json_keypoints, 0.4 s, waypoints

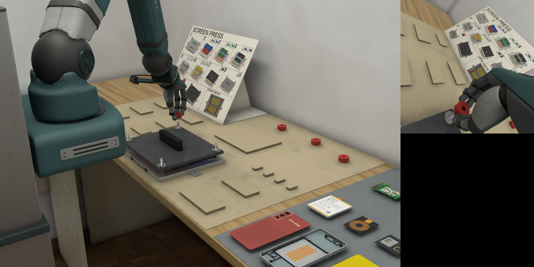R 474 319 88, 9 7 -99, 81 58 12, 21, tips 15 27 124, 24 64 125, 7 63 125. Base. Camera -200 -924 568, 48 80 -36, 85 -53 -3
{"arm": {"points": [462.7, 310.8, 207.1, 457.2, 307.1, 85.5, 490.5, 331.1, 90.3], "thumb": [15.4, 26.9, 124.0], "index": [23.6, 63.6, 125.2], "middle": [6.6, 62.8, 125.2]}, "base": [0.0, 0.0, 0.000]}

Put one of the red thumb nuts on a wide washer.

{"arm": {"points": [463.2, 312.2, 187.9, 463.3, 312.5, 67.2, 484.4, 327.8, 70.1], "thumb": [16.2, 37.8, 121.4], "index": [22.9, 59.1, 124.1], "middle": [6.4, 58.2, 123.4]}}
